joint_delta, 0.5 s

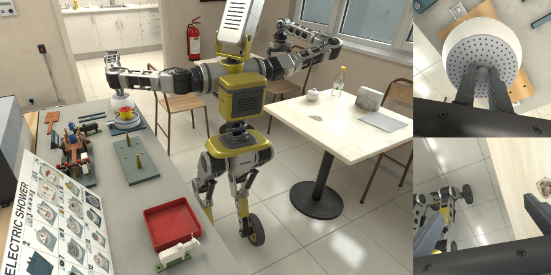R joints 31 105 -8 119 -67 103 -154, 288 -404 241, 0 0 -100, 0 -100 0, 110. L joints 86 60 -81 64 86 -94 147, 504 468 105, 0 0 -100, 61 80 0, 17. Torso joints 389. Base. Camera -966 478 697, 79 -28 -54, -34 -94 -1

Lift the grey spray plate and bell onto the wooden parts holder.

L488503501503499513500483
